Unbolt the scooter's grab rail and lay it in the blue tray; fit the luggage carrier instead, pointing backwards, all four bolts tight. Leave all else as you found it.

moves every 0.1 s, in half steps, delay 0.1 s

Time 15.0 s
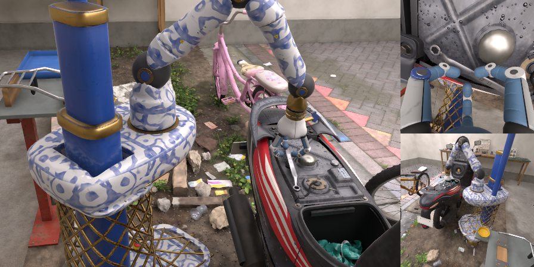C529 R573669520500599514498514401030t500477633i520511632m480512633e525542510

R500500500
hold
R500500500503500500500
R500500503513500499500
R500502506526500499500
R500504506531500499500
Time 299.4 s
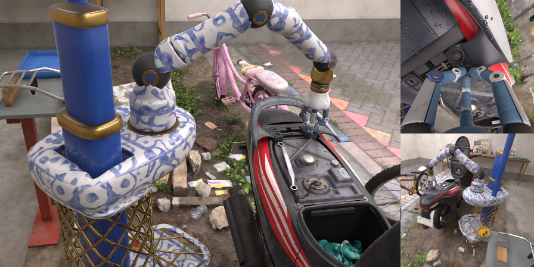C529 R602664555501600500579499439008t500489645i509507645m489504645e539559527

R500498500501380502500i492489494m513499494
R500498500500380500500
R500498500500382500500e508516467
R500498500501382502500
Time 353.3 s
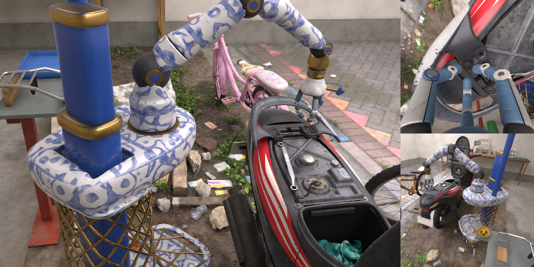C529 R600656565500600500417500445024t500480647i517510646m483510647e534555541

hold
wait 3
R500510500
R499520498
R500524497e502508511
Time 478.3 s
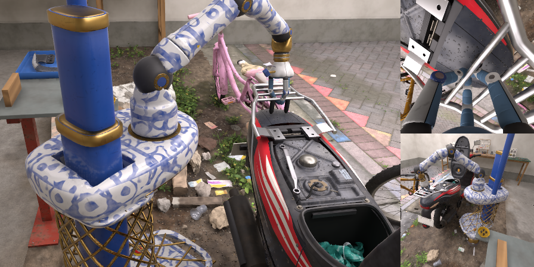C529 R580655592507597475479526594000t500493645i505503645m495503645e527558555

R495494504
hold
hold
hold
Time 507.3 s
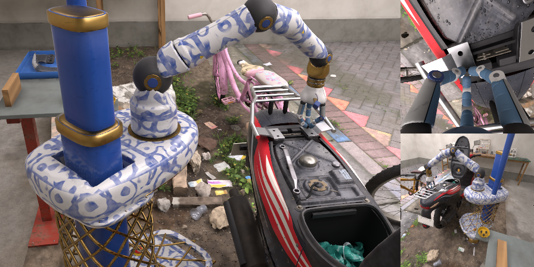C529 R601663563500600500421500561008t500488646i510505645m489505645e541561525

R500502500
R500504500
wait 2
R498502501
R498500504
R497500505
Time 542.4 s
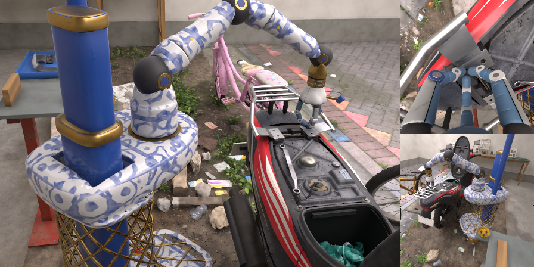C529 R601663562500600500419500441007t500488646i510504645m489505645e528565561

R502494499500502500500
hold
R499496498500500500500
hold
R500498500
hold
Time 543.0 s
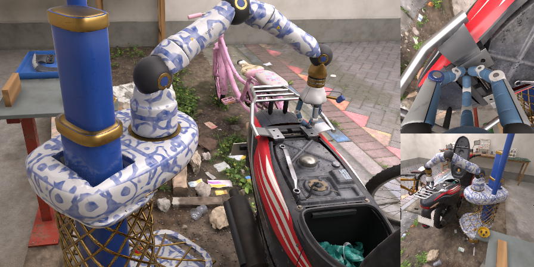C529 R601663562500600500419500441007t500488646i510505645m489505645e528565561

hold
hold
R500500500
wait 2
Rt500508496i490493494m512495493
Ri491493494
Rt500504498i495497497m506498497
Rt500499500i500501500m499500500
Ri500501500m499500500
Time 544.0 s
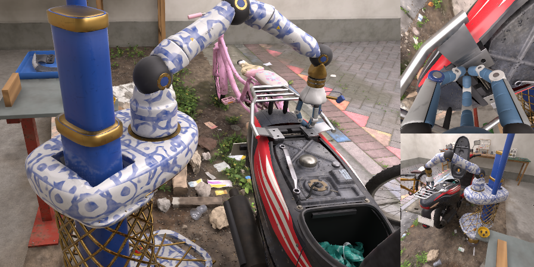C529 R601663562500600500419500441009t500487646i511505645m489506645e528565561

Rt500498500i501501500m498501500
Rt500498500i502501500
Rt500497500m498501500
Rt500498500
Rt500498500i502501500m499501500
R500494500500468500500t500498500i502502501m498502501
R499488498500420500500i502502501
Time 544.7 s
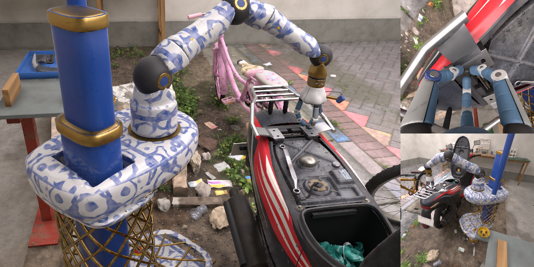C529 R601663562500600500421500439016t500483646i514507645m486507645e528565561

R500486497500390500500i502502501
R502488499501384502500
R501492502501382502500
R500496500503380500500
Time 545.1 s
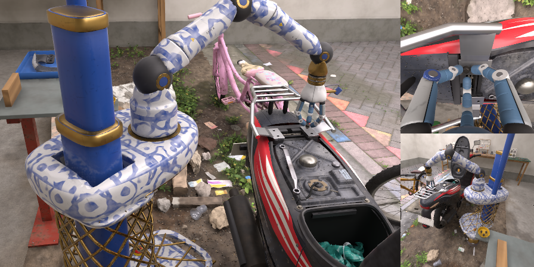C529 R601660562500600500488500401020t500482646i515509646m485508646e529561555

R500500500502380499500
R500500500500382500500m499501500
R500500500501382502500
R500500500501380502500
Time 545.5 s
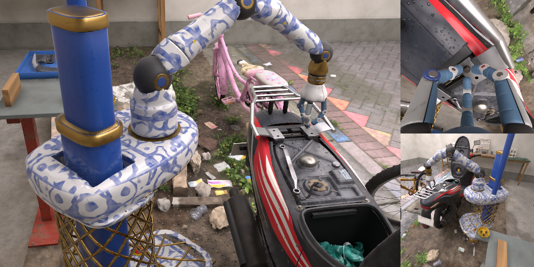C529 R601660562500600500571500430020t500482646i516509646m484509646e531559549

R500500500500382500500
R500500500501382502500
R499500498501382502500
R500500500503382500500
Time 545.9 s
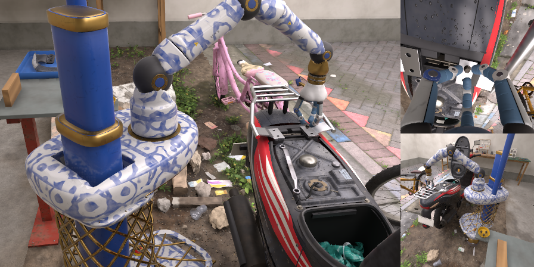C529 R601660562500600500597500523021t500482646i516509646m484509646e534557542

R498500501503382500500
R500500500500380500500
R500500500500382500500
R500500500501382502500
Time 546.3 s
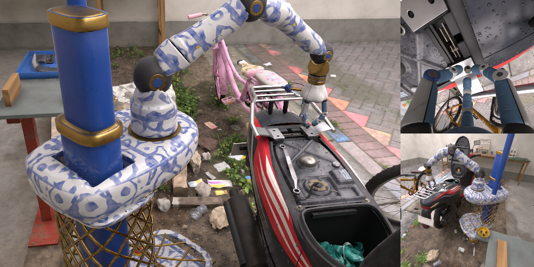C529 R601661563500600500543500590021t500482646i516509646m484509646e536557536

R500500500501382502500
R500500500502380499500
R500500500502380499500
R500500500500382500500
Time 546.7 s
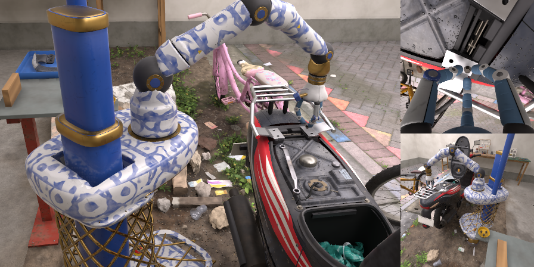C529 R601661562500600500456500590021t500482646i516509646m484509646e538558529

R500502500500382500500
R500504500501380502500
R499506498501380502500
R500506500502382499500
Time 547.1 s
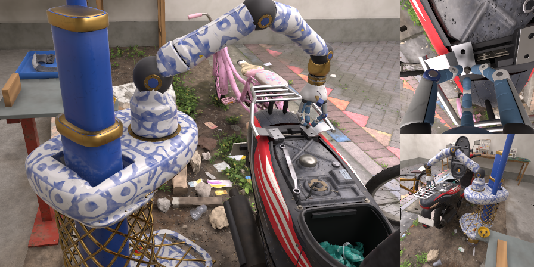C529 R601661562499600500406500533021t500482646i516509646m484509646e541561523

R500506500502412499500
R500508500500460500500
R500506500500490500500t500504500i496498500m504498500
hold
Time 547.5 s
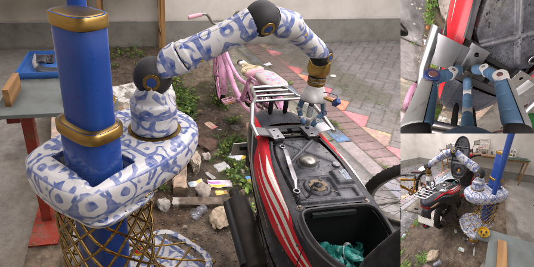C529 R601663563500600500402500482021t500482646i516509646m484509646e542563521

Rt500504500
Rt500504500i496498500m504498500
R500500500t500501500i499499500m501499500
Rt500504498i494497497m506496497
Rt500508495i489494493m511493493
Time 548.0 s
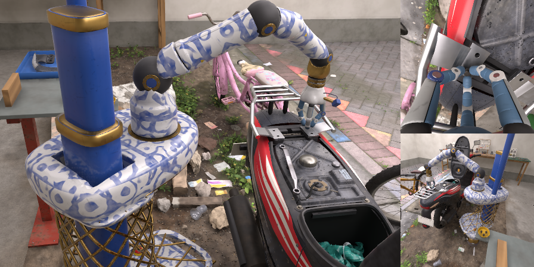C529 R601663563500600500402500482011t500487646i511506646m488507647e542563521

Rt500510495i487493492m513492492
R500500500500532500500i488493493m512493493
R500500500500580500500
R500498500500610500500i489495494
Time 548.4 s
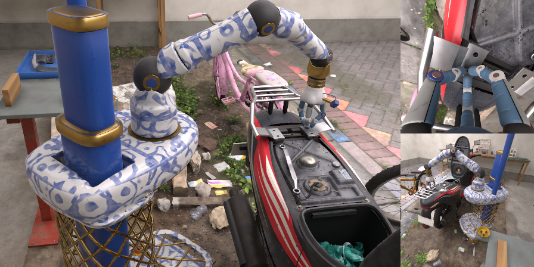C529 R601663562500600500401500511009t500488646i511505645m489507646e542562523

R500498500498616501500t500508496m511492493
R500500500498620501500
R500500500499620498500
R500500500499618498500
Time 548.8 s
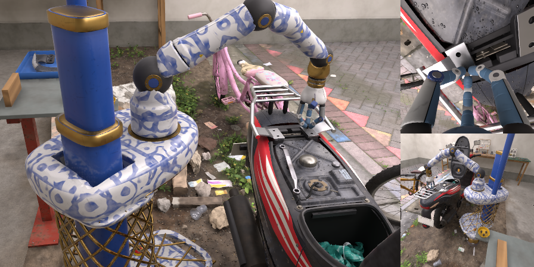C529 R601663563500600500445500584008t500489645i511504645m490508645e539560529

R500500500498620501500i487497493m509490493
R500498500498618501500
R500498500500620500500
R500500500499618498500i486499494m508489494
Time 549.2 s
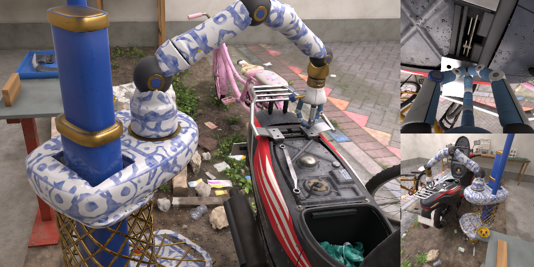C529 R601663563500600500532500595008t500489645i511504645m490508645e537559536

R502500499497618500500
R502500499498618501500
R500500497500620500500
R499500498499620498500
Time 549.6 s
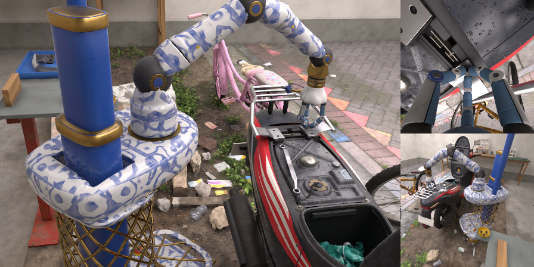C529 R601663563500600500594500534008t500488645i510505645m490507645e535559542

R499500498499618498500
R500500497500620500500
R500500497498618501500
R499500498498620501500
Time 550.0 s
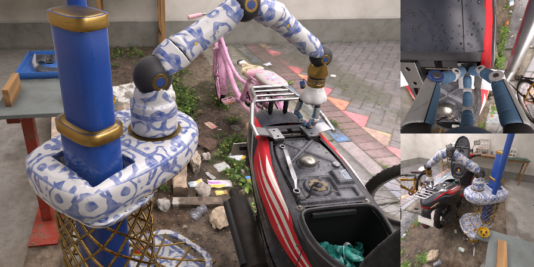C529 R601663563500600500586500448008t500488645i510505645m490506645e532560549

R499500498499618498500
R499500498499620498500
R499500498498618501500
R497500500498618501500
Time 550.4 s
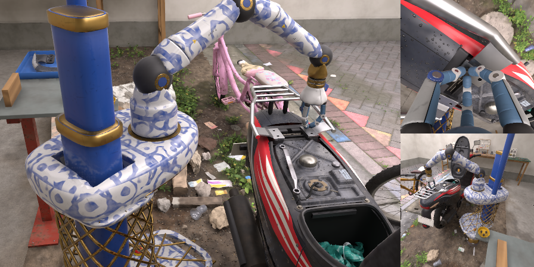C529 R601663562500600500502500400008t500488646i509506645m489506645e530562555

R497500500499618498500
R497500500499620498500
R497500500498618501500
R498500501498588501500
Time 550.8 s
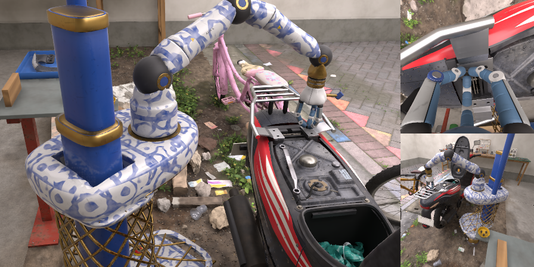C529 R601663562500600500431500428008t500488646i509506645m489506645e528565561

R498500501500540500500i489496494m509492494
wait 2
Rt500506497i493496496m507495496
Rt500502499i498499499m502498499
Rt500499500i500501500m499500500
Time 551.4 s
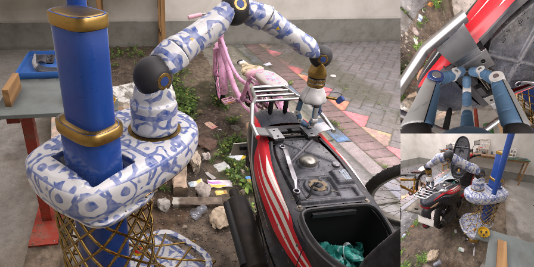C529 R601663562500600500419500441010t500487646i510506646m488506646e527566562

Rt500499500i501501500m499500500
Rt500498500i501501500m498501500
R500500500t500498500i502501500m498501500
Rt500498500
hold
R500498500500490500500t500499500i502501500m499501500
R500494500500446500500t500498500i503501500m499502500
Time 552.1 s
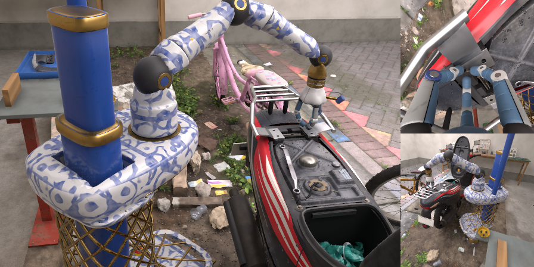C529 R601663563500600500420500440015t500484646i512508646m486507646e528566562

R502490499500402500500m498502501
R499490498500384500500i502501501
R500490500501382502500t500499501
R500494500501382502500
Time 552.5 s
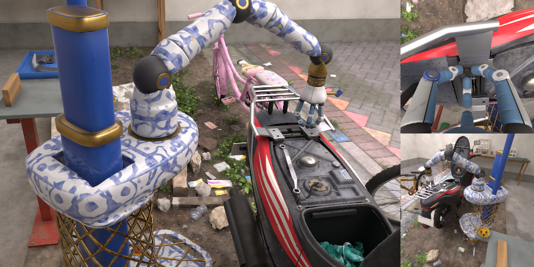C529 R601662563500600500479500402020t500482646i515509646m484509646e529562557

R500498500503382500500
R499500498503380500500
R500498500500382500500
R500500500500380500500
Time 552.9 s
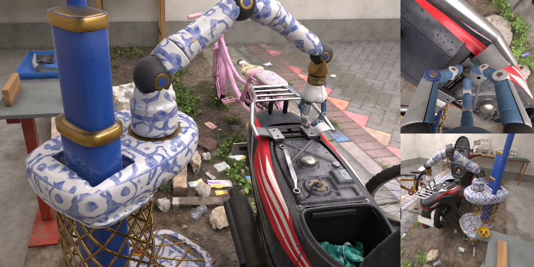C529 R601661562500600500562500422021t500481647i516510647m484509646e531559550

R500500500501380502500
R502498499501382502500
R500498500503382500500
R500500500503380500500
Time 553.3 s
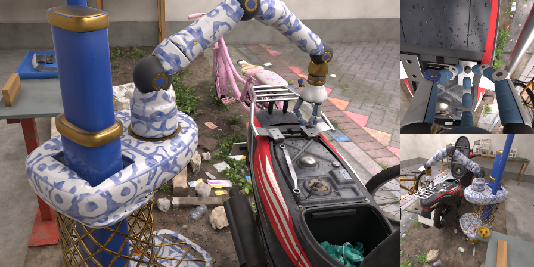C529 R601661563500600500600500500021t500481647i516510647m484509646e533558544

R500500500500380500500
R500500500500380500500
R500500500501382502500
R500498500501382502500
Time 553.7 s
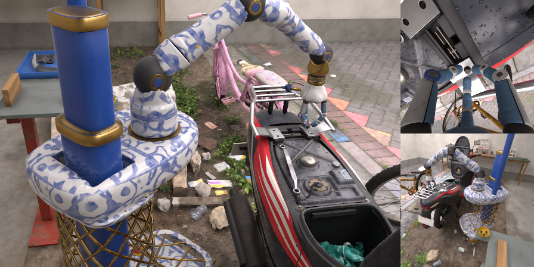C529 R601661562500600500562500578021t500481647i516510647m484509646e536558537

R500500500500380500500
R500500500502380499500
R500500500501382502500
R500500500501380502500
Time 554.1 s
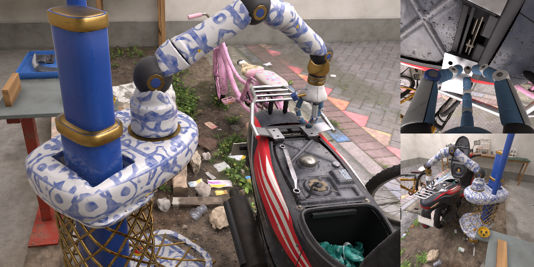C529 R601661563500600500478500598021t500481647i516510647m484509646e538559531

R500500500502380499500
R500500500502382499500
R499502498500382500500
R500506500500380500500
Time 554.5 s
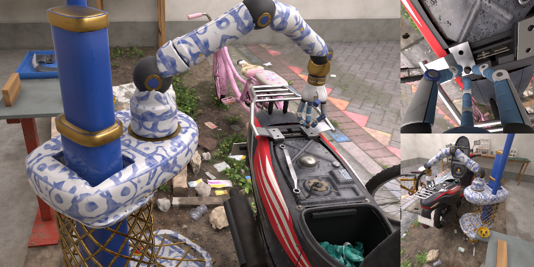C529 R601661562500600500410500543021t500481647i516510647m484509646e540561525

R500508500501394502500
R500508500501434502500
R500508500t500504500i497498500m503499500
Rt500506500i496497500m504498500
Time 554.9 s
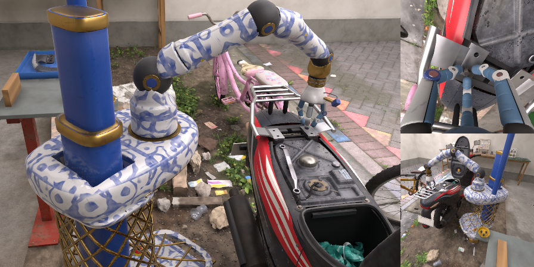C529 R601663563499600500402499482021t500482647i516510647m484509646e542563521

Rt500506500i496497500m504498500
Rt500504500i496497500m504497500
Rt500504498i495497498m504497498
Rt500507496i492495495m508495495
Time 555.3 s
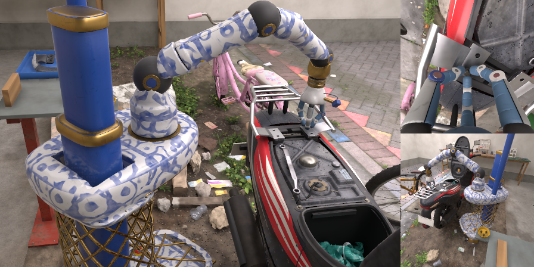C529 R601663563500600500402500483011t500487647i511507647m488507647e542563522

R499500498500512500500t500507496i491495495m509495495
R499500498500554500500i492496495
R500498500499596498500
R500498500499614498500t500508496i492496495m509495495
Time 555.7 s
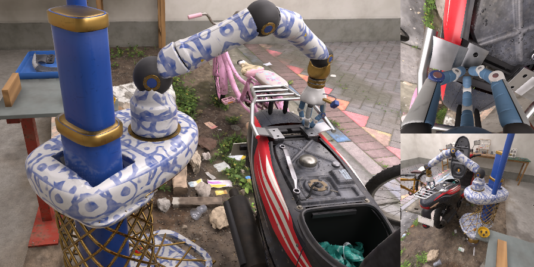C529 R601663563500600500402500520009t500488646i510506646m489506646e541562524

R500500500500620500500t500508496i491495495m510494494
R500500500500620500500t500509495i489494494m512493493
R500498500498618501500t500510495i489493493
R500498500498618501500
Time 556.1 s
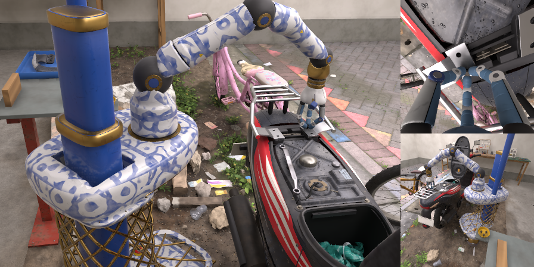C529 R601664563500600500445500584008t500489646i510506646m489506646e539560530

R500500500497620500500m512493493
R500500500497618500500
R500498500500618500500
R500498500500620500500
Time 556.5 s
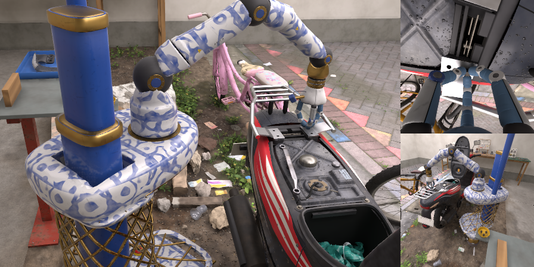C529 R601664563500600500532500595008t500489646i510506646m490506646e537559537

R500500500497618500500
R500500500497618500500
R499500498500620500500
R500500497500620500500
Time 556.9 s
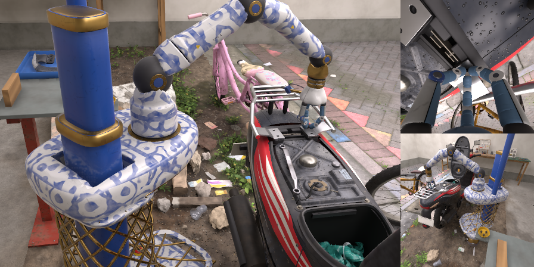C529 R601664563500600500594500535008t500489646i510505646m490506646e534559544

R500500497497618500500
R500500500497618500500
R499500498499620498500
R499500498500620500500
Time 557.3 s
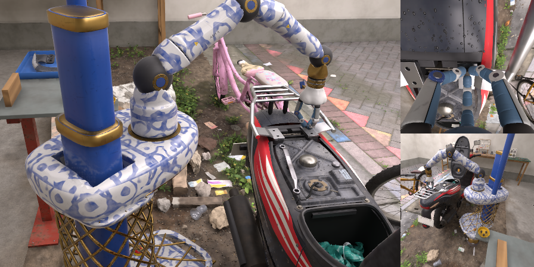C529 R601664563500600500586500448008t500488646i511505646m490506646e532560550

R499500498500620500500
R499500498497618500500i488495493m510492493
R499500498497618500500
R499500498500618500500
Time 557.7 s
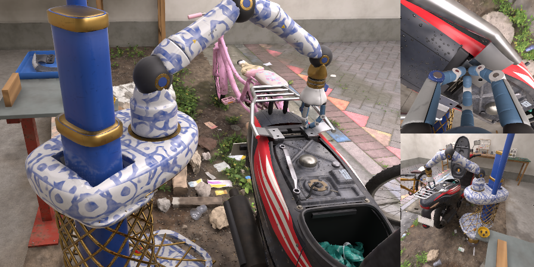C529 R601664563500600500513500401008t500488646i510505645m490506646e530563557

R499500498500620500500
R499500498498620501500
R499500498498608501500
R499500498499564498500
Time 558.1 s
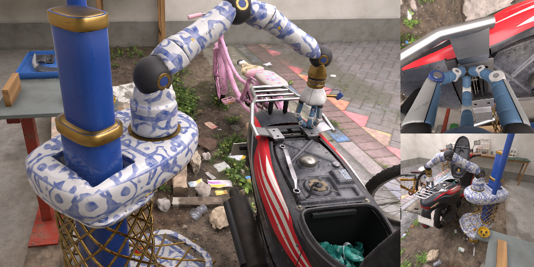C529 R601664563500600500431500427008t500488646i510506645m489505646e528566562

hold
R499500498498502501500i490494495m513495493
hold
hold
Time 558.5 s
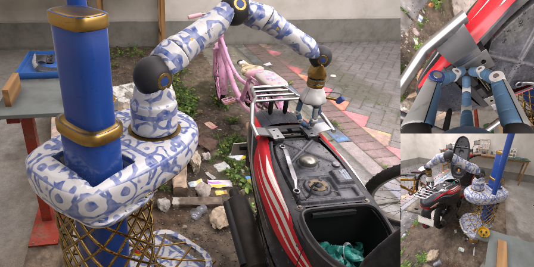C529 R601664562500600500419500442007t500488646i509506645m489504646e527567563

Rt500507496i494495496m509496495
Rt500502499i498499499m503499499
Rt500499500i501500500m499500500
Rt500499500i501501500m499501500
Rt500498500i502501500m499501500
Rt500498500i502502500m498502500
Rt500497500i503502500m497502500
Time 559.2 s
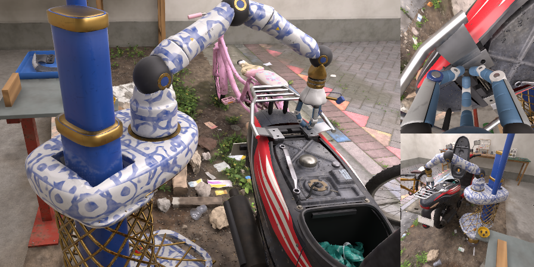C529 R601664562500600500419500441013t500485646i511507646m486506646e527566562

Rm498501500
Rt500498500
Rt500498500
R501498502500488500500t500498500
R501494502502446499500t500498500
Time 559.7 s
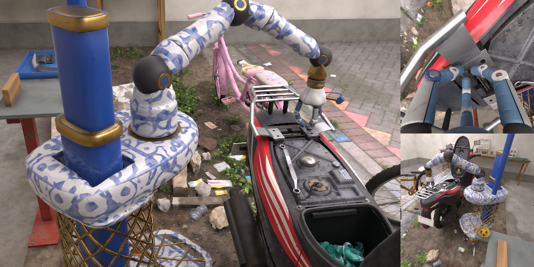C529 R601664562500600500420500440017t500483646i513509646m485507646e528566562

R500490500503404500500t500499500
R499488498501384502500i501500500m500501500
R500490500500382500500m500502500
R500494500500380500500t500500501i502501501
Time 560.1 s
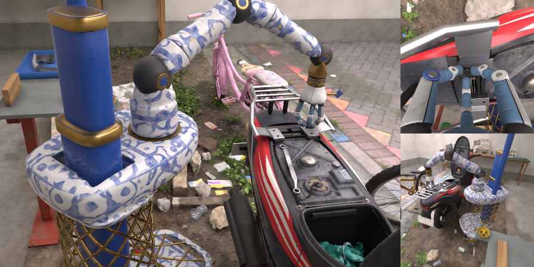C529 R601662562500600500478500402018t500482646i514509646m485507646e529562557

R500498500501380502500
R500500500501380502500m499501501
R500498500503382500500
R500498500503382500500i501500500
